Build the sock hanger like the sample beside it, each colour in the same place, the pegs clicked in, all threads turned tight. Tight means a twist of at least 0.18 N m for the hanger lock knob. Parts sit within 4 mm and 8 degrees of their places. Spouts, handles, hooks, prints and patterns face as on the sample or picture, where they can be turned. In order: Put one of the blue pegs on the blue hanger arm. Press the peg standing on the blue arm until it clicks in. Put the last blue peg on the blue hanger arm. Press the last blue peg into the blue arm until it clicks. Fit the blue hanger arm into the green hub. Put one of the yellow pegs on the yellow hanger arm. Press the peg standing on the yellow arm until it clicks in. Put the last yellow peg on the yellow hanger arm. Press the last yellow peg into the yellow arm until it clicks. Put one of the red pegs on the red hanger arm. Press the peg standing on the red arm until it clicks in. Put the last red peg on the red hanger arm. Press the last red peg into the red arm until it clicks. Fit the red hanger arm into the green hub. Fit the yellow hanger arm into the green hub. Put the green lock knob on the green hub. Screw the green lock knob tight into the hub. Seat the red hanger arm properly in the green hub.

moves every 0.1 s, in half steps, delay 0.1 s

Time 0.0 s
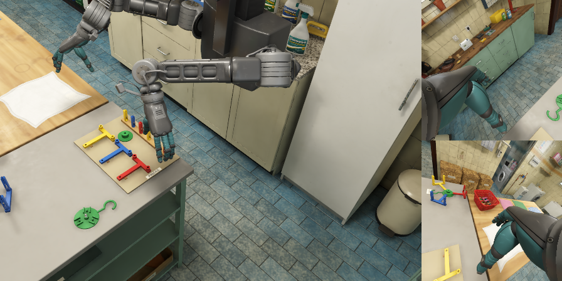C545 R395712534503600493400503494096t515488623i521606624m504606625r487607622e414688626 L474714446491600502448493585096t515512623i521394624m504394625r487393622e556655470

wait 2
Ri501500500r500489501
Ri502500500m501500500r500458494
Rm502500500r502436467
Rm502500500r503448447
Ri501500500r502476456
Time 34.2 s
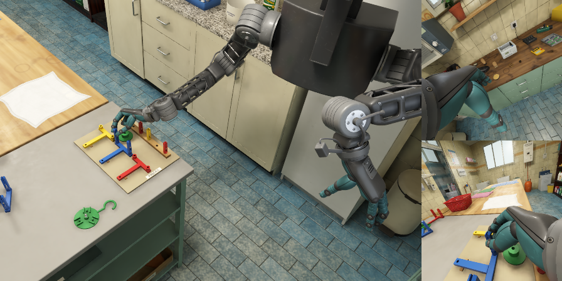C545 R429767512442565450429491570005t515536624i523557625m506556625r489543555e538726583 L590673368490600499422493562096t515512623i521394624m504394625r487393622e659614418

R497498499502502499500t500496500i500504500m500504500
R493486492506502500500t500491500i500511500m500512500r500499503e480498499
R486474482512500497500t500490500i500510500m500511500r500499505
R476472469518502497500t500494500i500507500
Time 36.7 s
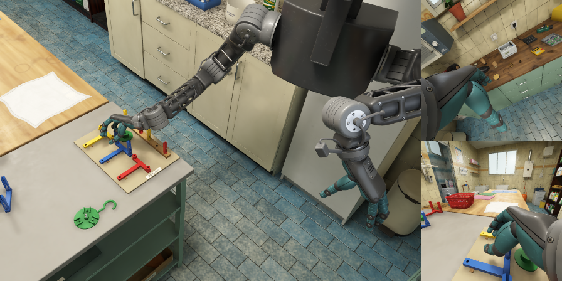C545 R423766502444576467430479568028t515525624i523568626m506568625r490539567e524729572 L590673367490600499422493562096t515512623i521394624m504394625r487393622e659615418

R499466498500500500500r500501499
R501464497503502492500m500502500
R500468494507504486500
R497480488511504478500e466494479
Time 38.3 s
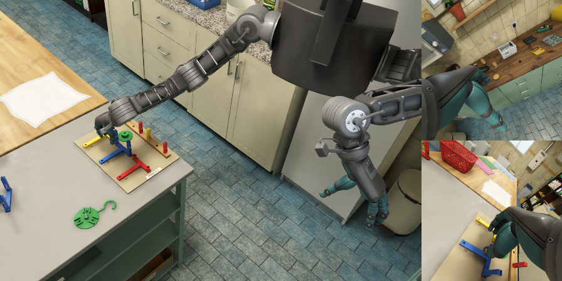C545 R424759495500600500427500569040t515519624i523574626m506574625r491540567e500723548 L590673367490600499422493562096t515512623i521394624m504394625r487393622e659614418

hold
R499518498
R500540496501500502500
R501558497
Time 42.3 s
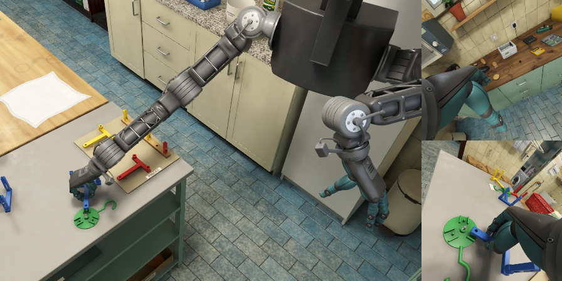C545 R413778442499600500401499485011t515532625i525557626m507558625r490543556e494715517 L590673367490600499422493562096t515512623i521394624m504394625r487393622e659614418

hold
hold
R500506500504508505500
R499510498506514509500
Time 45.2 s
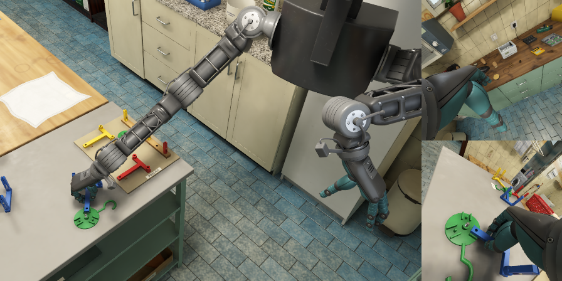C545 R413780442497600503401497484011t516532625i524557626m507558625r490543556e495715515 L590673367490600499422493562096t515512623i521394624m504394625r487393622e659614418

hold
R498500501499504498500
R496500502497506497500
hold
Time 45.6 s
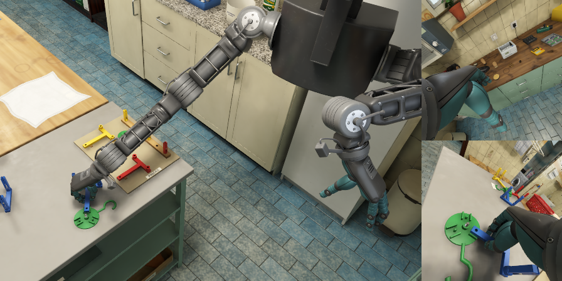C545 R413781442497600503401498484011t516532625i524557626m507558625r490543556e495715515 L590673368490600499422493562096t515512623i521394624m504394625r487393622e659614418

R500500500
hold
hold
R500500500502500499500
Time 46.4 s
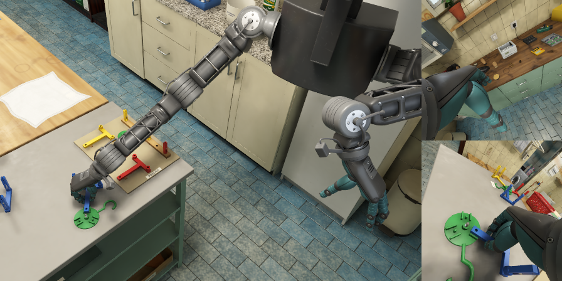C545 R413782442499600502401499486011t516532625i524557626m507558625r490543556e495714514 L590673367490600499422493562096t515512623i521394624m504394625r487393622e659614418

R500512500
hold
hold
hold
hold
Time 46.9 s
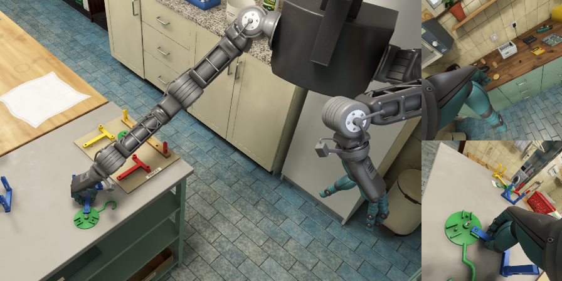C545 R413783442499600502401499486011t516532625i524557626m507558625r490543556e495714513 L590673367490600499422493562096t515512623i521394624m504394625r487393622e659614418

hold
R501502502
R503504501t502520493m499493497
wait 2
R498502505502500499500
R494500513504498500500
R487500522
R483500528502498499500
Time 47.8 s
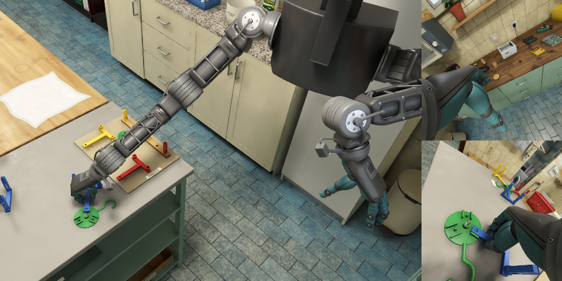C545 R412783444498600504401499485011t516532625i524557626m506558625r490543556e495714514 L590673367490600499422493562096t515512623i521394624m504394625r487393622e659614418

R482500531500496500500
R483500533500496500500
R483502533500496500500
R483500528
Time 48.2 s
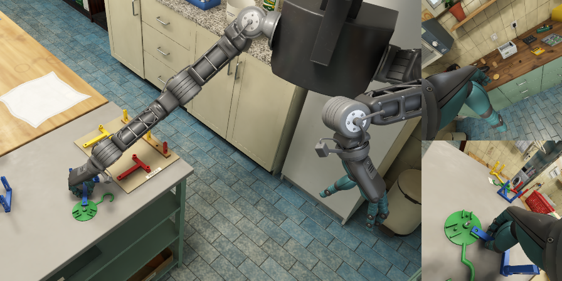C545 R408783451498600504402499483011t515532625i524557626m506558625r490543556e493715519 L590673368490600499422493562096t515512623i521394624m504394625r487393622e659614418

R487502522497498499500e489498522
R492504516
R494502511497498499500
hold
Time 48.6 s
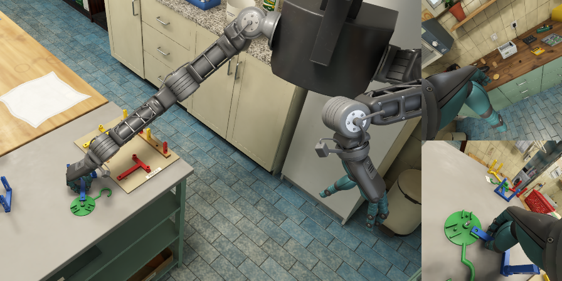C545 R406783455499600503402499481011t515532625i524557626m506558625r490543556e492714523 L590673367490600499422493562096t515512623i521394624m504394625r487393622e659614418

R502504499500500500500
hold
R502502499
hold
R503504501500504500500
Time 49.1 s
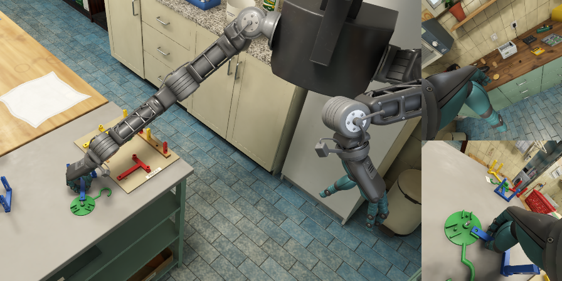C545 R406783455499600502402499481011t515532625i524557626m506558625r490543556e492714524 L590673367490600499422493562096t515512623i521394624m504394625r487393622e659614418

R504504500500506500500t502515495i498492497m500495497
Rt501505499i499497499m500498499
Rt500499500i500501500m500501500
R504504498500502500500t500497500i500503500m500503500
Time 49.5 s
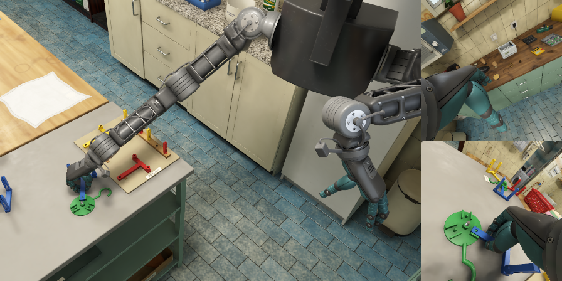C545 R406783455498600502401499483012t515531625i524558626m506559625r490543556e492715523 L590673367490600499422493562096t515512623i521394624m504394625r487393622e659614418

Rt500495500i500505500m500505500
Rt500487499i501517499m500514500r500498504
R502502499t500490499i500518499m500511500r500497506
Rt500492499i500518498r500498508
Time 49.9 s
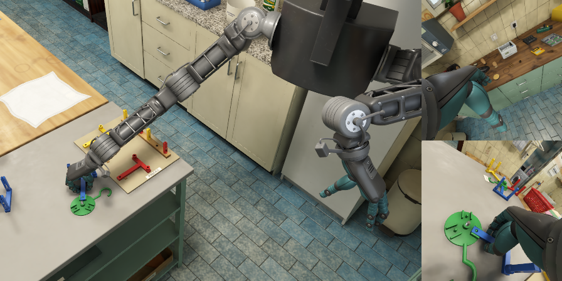C545 R406784455498600502401499484029t515523625i524566625m506568625r490542558e492715523 L590673367490600499422493562096t515512623i521394624m504394625r487393622e659614418

Rt500499500i499511499
Rt500502500r500500504
Rt500504500m500499500
Rt501511499i500495501m500496499r500500501
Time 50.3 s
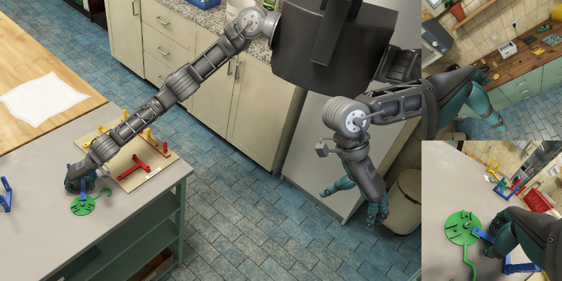C545 R406784455499600502401499484042t515520624i523581624m506572625r490540565e492715523 L590673367490600499422493562096t515512623i521394624m504394625r487393622e659614418

R500494500t501512498i500493501m500495499r500500497
R500478500t501515497i500491500m500494498
R500460500t501513496i499492499m500493498
R499440503t501510497i499493499m500494498r500500497
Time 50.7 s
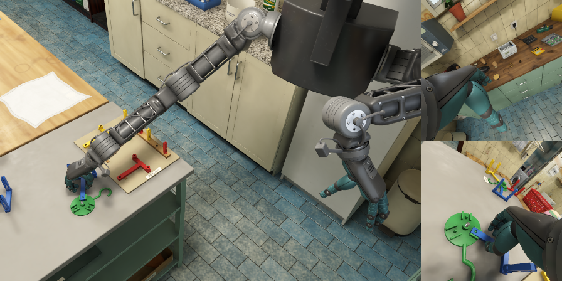C545 R406781455498600502401499484021t516534622i523573625m506567624r490540563e492715524 L590673367490600499422493562096t515512623i521394624m504394625r487393622e659614418

R500426506497502499500t499490503i500497501m500502502r500500504
R508418514495506498500
R517422526492512497500i501499501
R530446542487518499500
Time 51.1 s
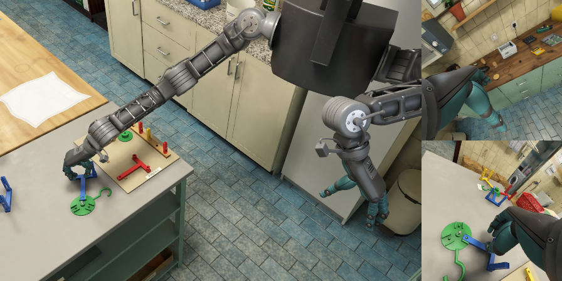C545 R408763458499600498401499488025t515528624i523569625m506567625r490540566e490715534 L590673367490600499422493562096t515512623i521394624m504394625r487393622e659614418

R540472557482522499500m500501500
R551492568478526498500t500499500
R553500571477528501500e545528594
R555504573475530502500
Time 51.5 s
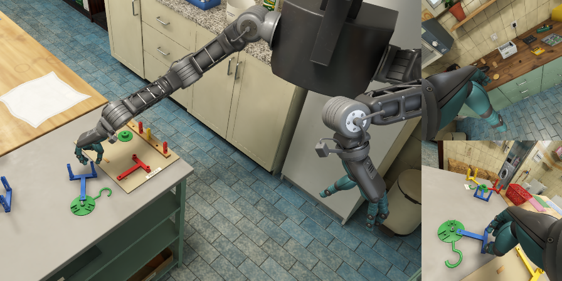C545 R419759470498598483400499507027t515526624i524568625m506568625r490540566e497720553 L590673367490600499422493562096t515512623i521394624m504394625r487393622e659614418

R558504574476530503500
R558504574476528503500
R557504572476528505500
R557504572477530507500
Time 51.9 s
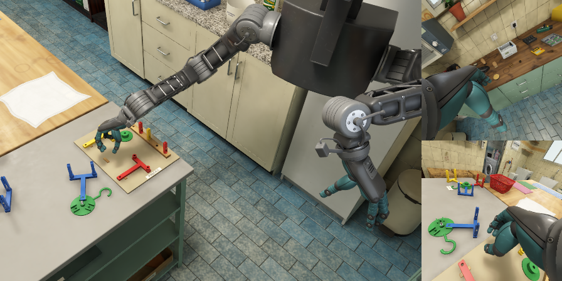C545 R429759483491594467403500525027t515526624i524568625m506568625r490540566e509725565 L590673367490600499422493562096t515512623i521394624m504394625r487393622e659614418

R557506572480530508500e602514554
R559506571478528509500e606508550
R559504571479528511500e614504542
R561506570479528513500e618498536
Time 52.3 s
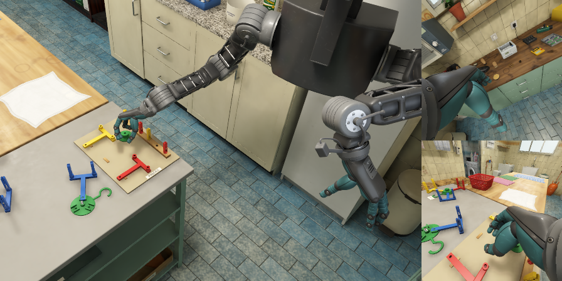C545 R441759498477586455411500545027t515526624i524568625m506568625r490540566e531729577 L590673367490600499422493562096t515512623i521394624m504394625r487393622e659614418

R559504571480530515500e599478548
R559504571481530516500e575458562
R556502568483528516500e560448564
R545502553486522512500e547456546
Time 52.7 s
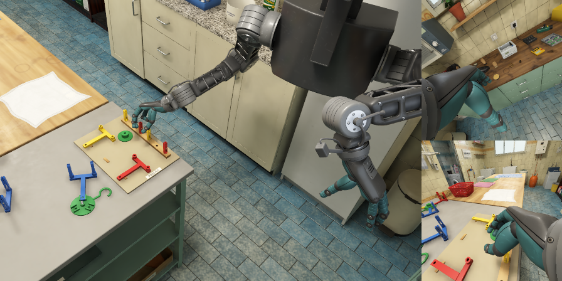C545 R454760514458576450423500564027t515526624i524568625m506568625r490540566e553724588 L590673368490600499422493562096t515512623i521394624m504394625r487393622e659614418

R532502537489516509500e532468530
R516500517e515482516
R506502504499502503500e504494505
hold
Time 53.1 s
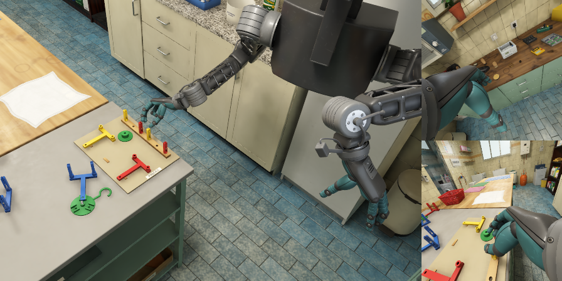C545 R459760520450570449429500571027t515526624i524568625m506568625r490540566e560717595 L590673368490600499422493562096t515512623i521394624m504394625r487393622e659614418

R500502500
hold
hold
R498498501
hold
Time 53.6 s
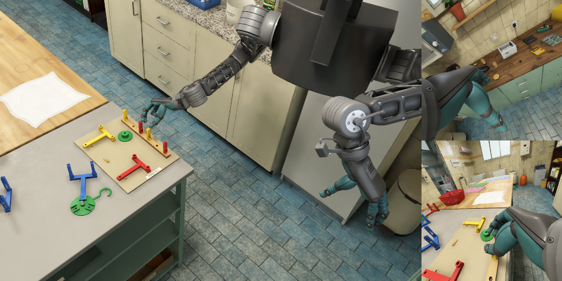C545 R459760520449570449429500571027t515526624i524568625m506568625r490540566e560717596 L590673367490600499422493562096t515512623i521394624m504394625r487393622e659614418

hold
hold
R499514498e485498506
R499530498t500505500i500495500m500495500e470494512
R499542498e468494511
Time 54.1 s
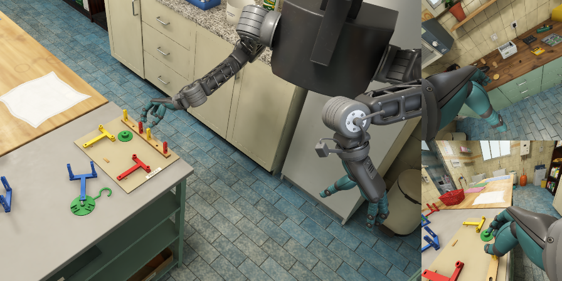C545 R459762520449570449429500571027t515526624i524567625m506568625r490540566e557716597 L590673367490600499422493562096t515512623i521394624m504394625r487393622e659614418

R500548500i500495500m500495500e481500501
R500540500t500504500i500495500m500495500e486504497
R500528500t500503500i500495500m500495500e487500501
R500514500t500504500i500495500m500495500e490498502
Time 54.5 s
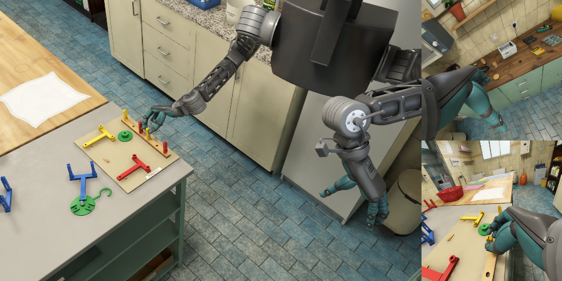C545 R459770520449570449429500571016t515531624i524562625m506562625r490540566e554716597 L590673367490600499422493562096t515512623i521394624m504394625r487393622e659614418

Rt500504500i500495500m500495500e496498502
Rt500504500i500495500m500495500
Rt500499500i500498500m500495500
Rt500506498i499497499m500498499r500500499
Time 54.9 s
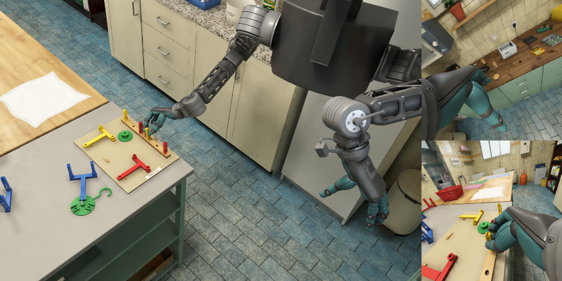C545 R459772520449570449429500571008t515534625i524557626m507557626r490540566e553716597 L590673367490600499422493562096t515512623i521394624m504394625r487393622e659614418

Rt501515495i498494497m499495497r500500497
R500498500t502524491i498491496m499493495
R500484500t503524491i498490496m499491495r500500497
R498470501i498489496m499490495r500500497
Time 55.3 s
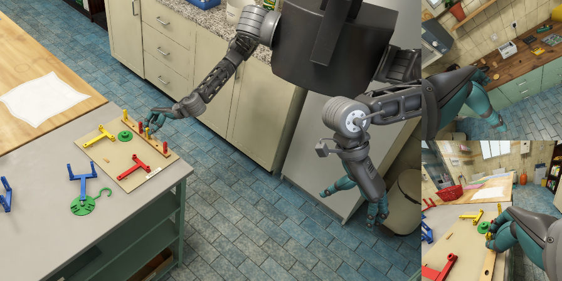C545 R459772520449570449429500571005t515535624i523555625m506556625r490540564e553716597 L590673367490600499422493562096t515512623i521394624m504394625r487393622e659614418

R494458500r500500497e492490512
R488450498r500500497e484488513
R471448499r500500497e473490509
R456456498e462496502
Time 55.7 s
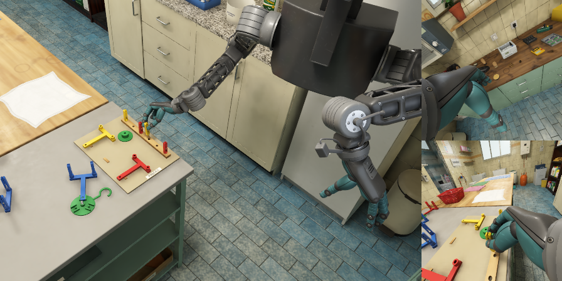C545 R458763520450570449429500571005t515536624i524556625m506556625r490540560e551714599 L590673367490600499422493562096t515512623i521394624m504394625r487393622e659615418

R434470497r500501497e448504495
R419488498e439508488
R410502496e434510481
R408514496r500501499e434510475
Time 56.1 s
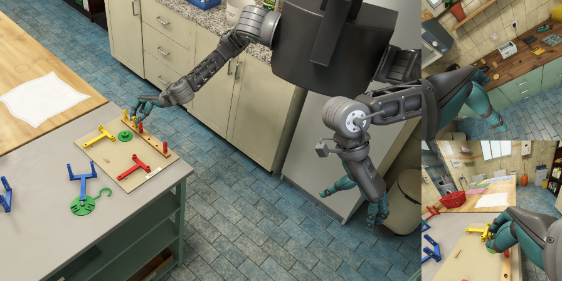C545 R445757519450570449429500570005t515536624i524555625m506556625r490541557e541714599 L590673367490600499422493562096t515512623i521394624m504394625r487393622e659614418

R412518497e440508475
R424520499e449506475
R448520500r500501499e465506482
R471520499500500500500
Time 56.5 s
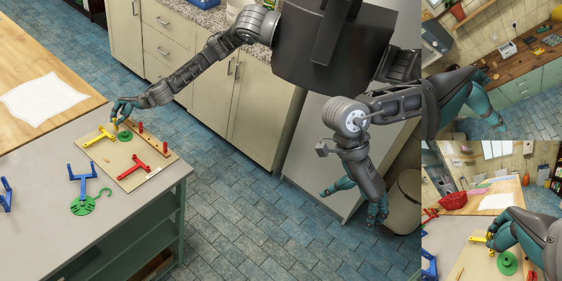C545 R426760518450570449429500570005t515536624i524555625m506556625r490542556e528716593 L590673367490600499422493562096t515512623i521394624m504394625r487393622e659614418

R489514500
hold
hold
hold
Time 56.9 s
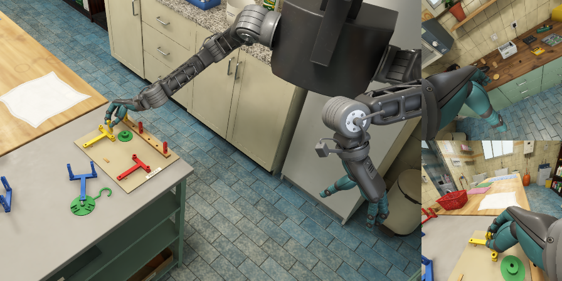C545 R422763518450570449429500570005t515536624i524556625m506556625r490543555e525717592 L590673367490600499422493562096t515512623i521394624m504394625r487393622e659614418

hold
hold
R501500497
hold
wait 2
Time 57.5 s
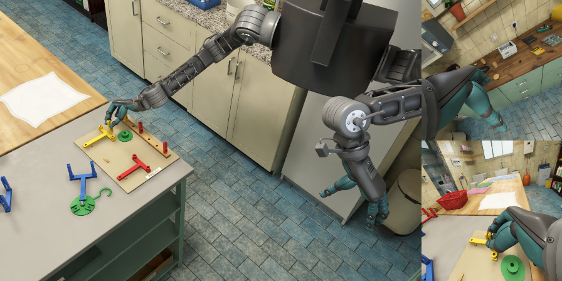C545 R422763518450570449429500570005t515536624i524556625m506556625r490543555e525717592 L590673367490600499422493562096t515512623i521394624m504394625r487393622e659614418

R506504500501502508500
R509510496502504516500
R509514496502502514500
R503512497
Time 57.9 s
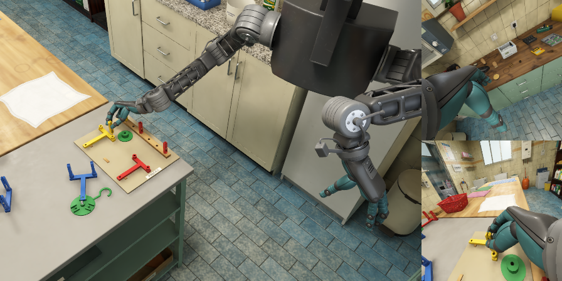C545 R424765518444566451430494572005t515536624i524555625m506556625r490543555e528719590 L590673367490600499422493562096t515512623i521394624m504394625r487393622e659615418

R500516500
R500520500
R503514501
Rt501522491i497488495
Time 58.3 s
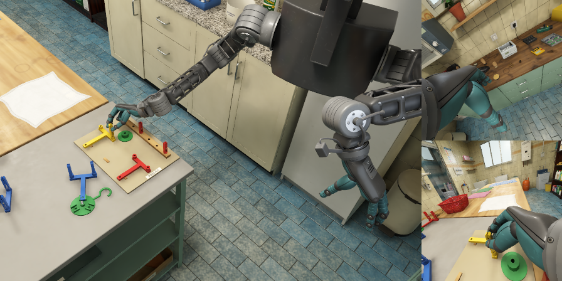C545 R423767517443565450430493571005t515536624i524556626m506555625r490543555e530721588 L590673367490600499422493562096t515512623i521394624m504394625r487393622e659614418

hold
hold
R503508501
R503510501
hold
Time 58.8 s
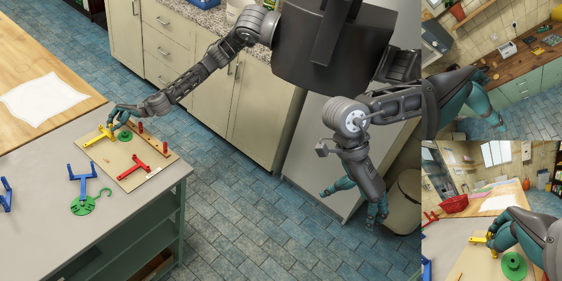C545 R423767518443565450430493571005t515536624i523556626m506556625r490543555e530721588 L590673367490600499422493562096t515512623i521394624m504394625r487393622e659615418

hold
R503512503
hold
hold
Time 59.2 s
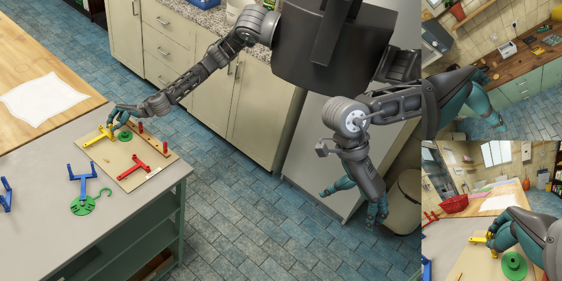C545 R423768517443565450430493571005t515536624i523556626m506555625r490543555e530722588 L590673367490600499422493562096t515512623i521394624m504394625r487393622e659615418

hold
R503504501t500511497i499493498m500495498
R500500500t500501500i500499500m500499500
R500500500t500498500i500502500m500502500
R500498500502500499500t500496500i500504500m500504500e490494502
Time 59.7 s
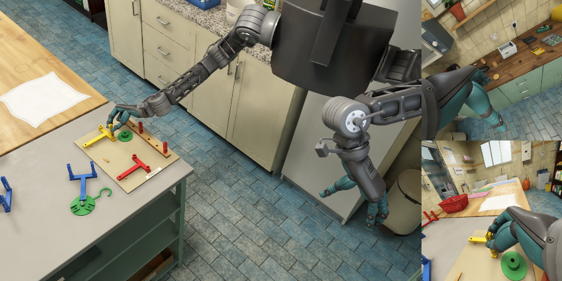C545 R423768517443565450430493571008t515534625i523557626m506557626r490543555e530722588 L590673367490600499422493562096t515512623i521394624m504394625r487393622e659615418

R493486494508502499500t500490499i500512499m500512499r500499503
R485474484513502499500t500490500m500511500r500498506
R478472466518502497500t500494500i500507500m500508500r500497507
R474480457523502497500m501502500r500498506e444504464
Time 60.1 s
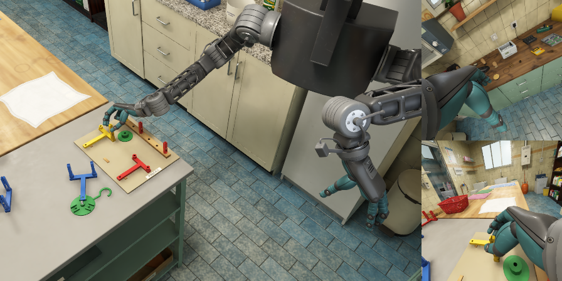C545 R421764515443569456431489572027t515526624i523567625m506567625r490541559e527721587 L590673368490600499422493562096t515512623i521394624m504394625r487393622e659614418

R474486457521502498500t500501500i501500500r500500505e447504461
R480494467517502500500e464504465
R492504481
R499510492r500500501
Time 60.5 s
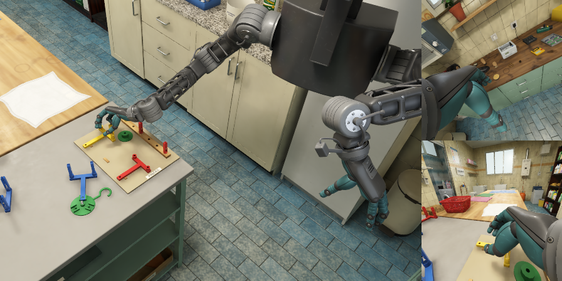C545 R417762508443575467432479570027t515526624i524568625m507568625r490541565e516722578 L590673367490600499422493562096t515512623i521394624m504394625r487393622e659614418

R502514499
R504516500
R506518500
R509522501
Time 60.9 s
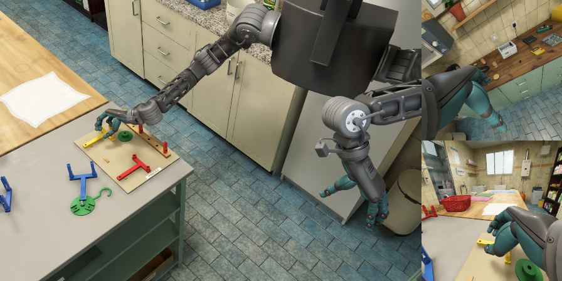C545 R417764507442575467432479570027t515526624i524568625m507568625r490540565e517723578 L590673367490600499422493562096t515512623i521394624m504394625r487393622e659614418

R511528500
R512532502
R512532502r500499502
hold
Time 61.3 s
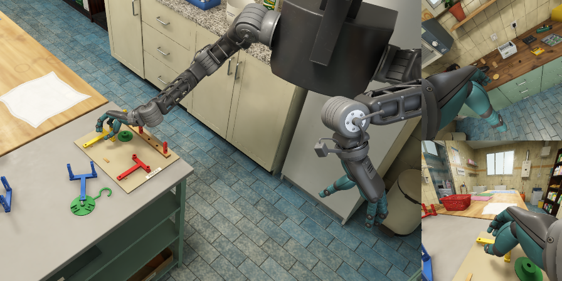C545 R417766507443575468432478570027t515526624i524568625m507568625r490540565e517724577 L590673368490600499422493562096t515512623i521394624m504394625r487393622e659614418

hold
R504512500r500499503
R501500502496500500500e496496506
R500492500
R498484501r501500501
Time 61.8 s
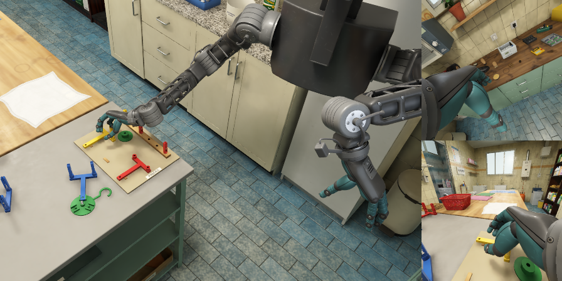C545 R418766507444576468432479570027t515526624i524568625m507568625r490539567e517723578 L590673367490600499422493562096t515512623i521394624m504394625r487393622e659614418

R499474498r500501499
R502468504
R507468523496500500500
R514474544493500499500e521478547
